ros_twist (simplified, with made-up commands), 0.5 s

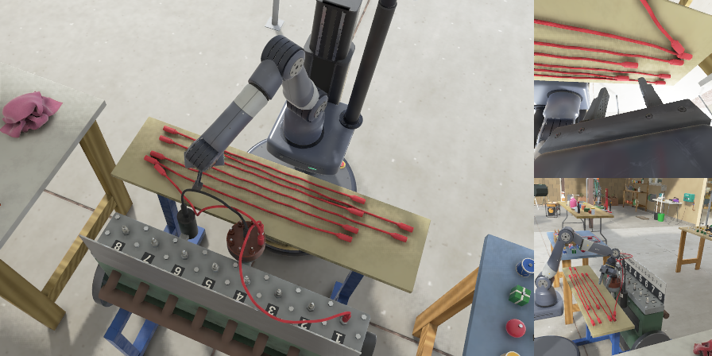R 419 -205 143, -42 -22 -88, 47 -88 -1, 55. Base. Camera 1100 217 1419, -47 -15 -87, -37 93 4

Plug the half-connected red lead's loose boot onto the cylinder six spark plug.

twist: {linear: {x: 0.019, y: -0.139, z: -0.061}, angular: {x: -0.22, y: 0.26, z: 0.64}}
gripper: {position: 0.055}
cmd_vel: {linear: {x: 0.000, y: 0.000}, angular: {z: 0.000}}
